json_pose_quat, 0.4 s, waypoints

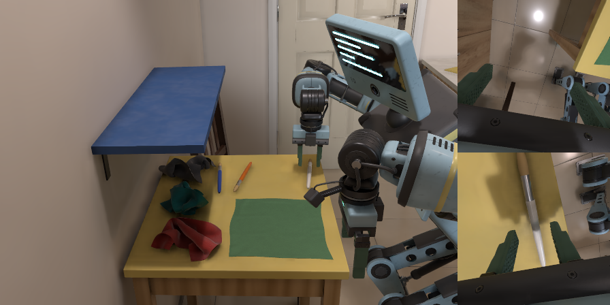R 411 -136 47, 1 1 -100, -100 10 -1, 46. L 391 453 159, 0 0 -100, 0 -100 0, 110. Base. Camera 561 1156 715, 8 -90 -44, -100 -6 -5
{"right": {"position": [0.411, -0.136, 0.047], "rotation": [0.006, -0.672, 0.741, -0.002], "gripper": 0.046}, "left": {"position": [0.391, 0.453, 0.159], "rotation": [0.000, 1.000, 0.000, 0.000], "gripper": 0.110}, "base": [0.000, 0.000, 0.000]}

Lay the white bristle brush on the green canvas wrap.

{"right": {"position": [0.412, -0.137, 0.040], "rotation": [0.006, -0.658, 0.753, -0.002]}}
